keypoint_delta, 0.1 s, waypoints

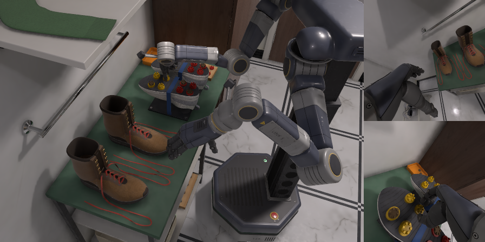R -60 963 1105, 0 100 0, 5 0 100, 29, tips 14 25 124, 24 69 125, 6 69 125, -10 41 63, -22 39 58. L 40 734 530, 0 100 0, 100 0 -3, 96, tips 15 12 123, 21 -106 124, 4 -106 125, -13 -107 122, -28 -104 102. Base. Camera 1144, 1 76 65, 100 -1 0

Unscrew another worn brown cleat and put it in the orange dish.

R495485497499501495500500504t500499500i500500500m500501500r500500501l500500501 L500500500501500500501500500 B500501500
